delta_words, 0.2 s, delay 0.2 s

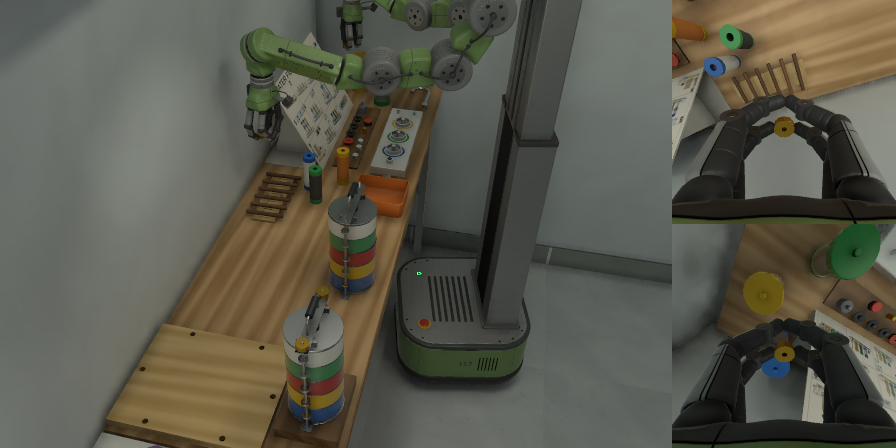R 47 1024 2251, 0 100 0, 27 0 -96, 0, tips 19 -6 146, 18 7 146, -18 19 147, -18 -18 146. L -194 972 1570, -1 100 0, -55 -1 -83, 0, tips 18 7 146, 18 -6 146, -18 -17 146, -18 19 146. Base. Camera 1224, 0 63 77, 100 1 0

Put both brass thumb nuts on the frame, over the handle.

R up 1 near 1 tipaway 0 open 1t500503499i500497498m500495499r500504499 L near 1 tipaway 0 open 1t500497499i500503499m500505498r500495498 B465598479
